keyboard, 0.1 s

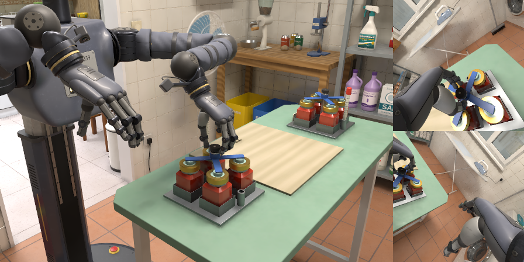R -166 270 625, 0 100 0, 96 0 -28, 96, tips 15 -12 123, 21 106 124, 4 106 125, -13 107 122, -28 104 102. L 44 405 852, 0 100 -1, -82 0 57, 37, tips 15 -21 124, 24 -73 126, 6 -72 125, -10 -40 66, -21 -39 60. Base. Camera 557, 0 39 92, 100 1 0

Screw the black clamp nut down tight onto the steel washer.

L> q7 x8 thumb 0 -3 0 index 0 3 0 middle 0 3 0
